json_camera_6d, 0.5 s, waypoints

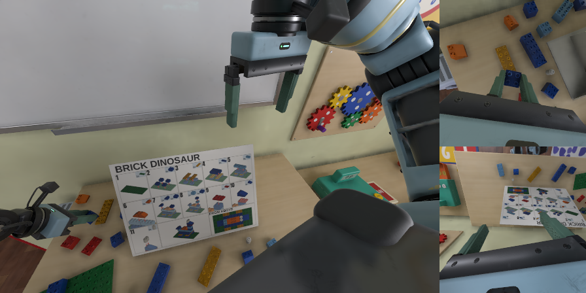R 74 -66 279, 0 76 65, -88 30 -36, 110. L -445 234 494, 20 33 92, 92 25 -29, 30. Base. Camera 563, 0 -76 -65
{"right": {"position": [0.074, -0.066, 0.279], "rotation": [0.474, 0.573, -0.669, -0.881, 0.305, -0.363], "gripper": 0.110}, "left": {"position": [-0.445, 0.234, 0.494], "rotation": [0.324, -0.910, 0.258, 0.924, 0.246, -0.292], "gripper": 0.030}, "base": [0.000, 0.000, 0.000]}

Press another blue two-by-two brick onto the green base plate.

{"right": {"position": [0.075, -0.066, 0.279], "rotation": [0.474, 0.573, -0.669, -0.881, 0.305, -0.362], "gripper": 0.110}, "left": {"position": [-0.395, 0.307, 0.403], "rotation": [0.705, -0.709, 0.019, 0.558, 0.538, -0.632], "gripper": 0.000}, "base": [0.000, 0.000, 0.000]}
